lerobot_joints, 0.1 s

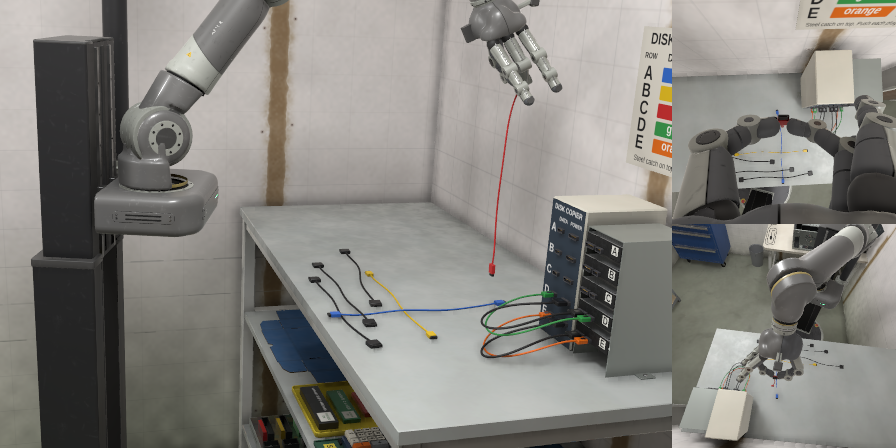R joints -30 32 -55 67 17 82 34, 772 4 468, 46 10 -88, 21 -98 0, 7, tips 0 -17 158, 30 100 175, 0 13 160, -30 108 170. Torso joints 773. Base. Camera 432 -1663 613, 0 97 -26, 100 2 5
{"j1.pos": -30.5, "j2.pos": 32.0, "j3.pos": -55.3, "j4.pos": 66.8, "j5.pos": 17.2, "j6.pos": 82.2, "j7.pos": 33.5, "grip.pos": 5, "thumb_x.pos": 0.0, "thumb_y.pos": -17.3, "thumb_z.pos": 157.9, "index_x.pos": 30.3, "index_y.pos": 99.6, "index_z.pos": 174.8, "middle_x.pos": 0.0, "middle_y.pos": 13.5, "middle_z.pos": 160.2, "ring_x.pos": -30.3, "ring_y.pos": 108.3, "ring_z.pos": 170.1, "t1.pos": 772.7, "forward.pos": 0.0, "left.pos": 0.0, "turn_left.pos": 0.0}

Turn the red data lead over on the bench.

{"j1.pos": -30.5, "j2.pos": 32.0, "j3.pos": -55.3, "j4.pos": 66.8, "j5.pos": 17.2, "j6.pos": 82.2, "j7.pos": 33.5, "grip.pos": 0, "thumb_x.pos": 0.0, "thumb_y.pos": -13.2, "thumb_z.pos": 155.9, "index_x.pos": 30.3, "index_y.pos": 99.6, "index_z.pos": 174.9, "middle_x.pos": 0.0, "middle_y.pos": 6.7, "middle_z.pos": 156.5, "ring_x.pos": -30.3, "ring_y.pos": 108.3, "ring_z.pos": 170.3, "t1.pos": 772.7, "forward.pos": 0.1, "left.pos": 0.0, "turn_left.pos": 0.0}
